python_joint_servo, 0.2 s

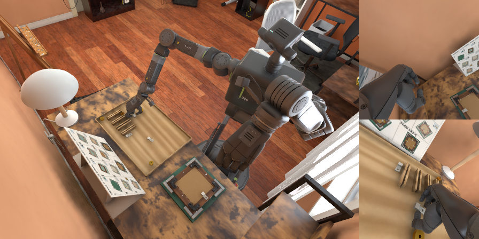R joints 60 94 -108 95 19 -18 92, 308 -597 9, 0 1 -100, 89 -45 0, 14, tips 17 26 106, 17 68 108, 6 43 74, -10 40 66, -21 39 60. L joints 121 -1 -56 33 65 -98 18, 580 34 621, 0 0 -100, -97 25 0, 6, tips 17 -32 106, 18 -62 108, 6 -43 74, -10 -41 66, -22 -39 59. Torso joints 321. Base. Camera 893 35 1145, -53 -27 -81, -56 82 8
right.servo_j([1.039, 1.636, -1.885, 1.662, 0.324, -0.319, 1.600])
right.gripper.move(0.014)
right.move_thumb(0.017, 0.026, 0.106)
right.move_index(0.017, 0.068, 0.108)
right.move_middle(0.006, 0.043, 0.074)
right.move_ring(-0.010, 0.040, 0.066)
right.move_little(-0.021, 0.039, 0.060)
left.servo_j([2.112, -0.010, -0.974, 0.579, 1.131, -1.712, 0.312])
left.gripper.move(0.006)
left.move_thumb(0.017, -0.032, 0.106)
left.move_index(0.018, -0.062, 0.108)
left.move_middle(0.006, -0.043, 0.074)
left.move_ring(-0.010, -0.041, 0.066)
left.move_little(-0.022, -0.039, 0.059)
torso.move(0.321)
base.move(0.000, 0.000, 0.000)

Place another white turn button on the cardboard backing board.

right.servo_j([1.040, 1.620, -1.904, 1.649, 0.267, -0.316, 1.663])
right.move_thumb(0.018, 0.027, 0.107)
right.move_ring(-0.010, 0.040, 0.065)
right.move_little(-0.021, 0.039, 0.059)
left.servo_j([2.112, -0.009, -0.974, 0.580, 1.131, -1.713, 0.312])
left.move_thumb(0.017, -0.032, 0.107)
left.move_index(0.017, -0.062, 0.108)
left.move_little(-0.021, -0.039, 0.059)
